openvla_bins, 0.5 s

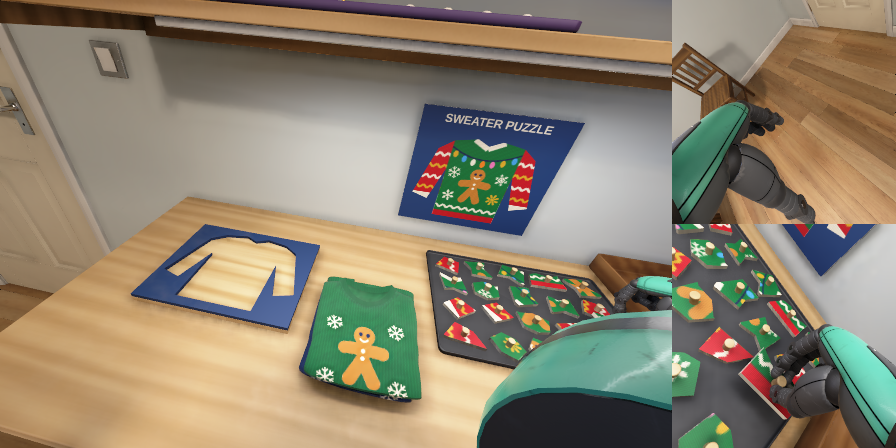R 599 196 568, -8 82 56, -23 -56 79, 6, tips 16 36 124, 24 57 125, 7 58 126, -10 41 63, -21 40 56. L -588 337 2, -8 82 56, 85 35 -40, 96, tips 15 12 123, 21 -106 124, 4 -106 125, -13 -107 122, -28 -104 102. Base. Head -34 27. Camera 495, 8 -83 -56

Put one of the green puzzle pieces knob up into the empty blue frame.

25 93 114 126 135 132 0 128 128 128 128 128 128 128 128 128 128 128 128 128 128 128 128 128 128 128 128 128 255 128 128 128 128 128 128 128 128 128 128 128 128 128 128 128 128 128 128 128 128
